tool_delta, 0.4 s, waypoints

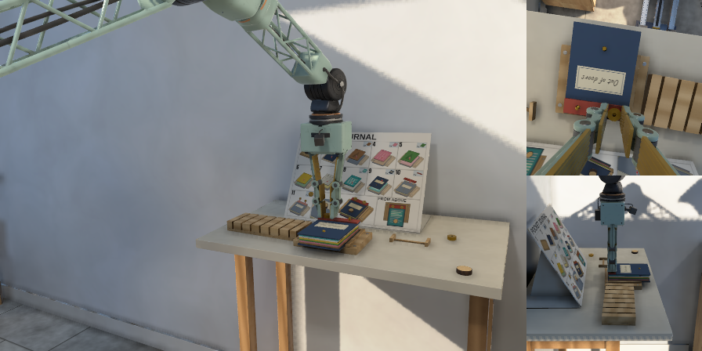R 164 343 1221, 0 100 0, -87 0 50, 22. Base. Camera 423, -1 19 98, 100 4 0

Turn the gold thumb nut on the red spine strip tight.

R500501500500500501510 B500500500
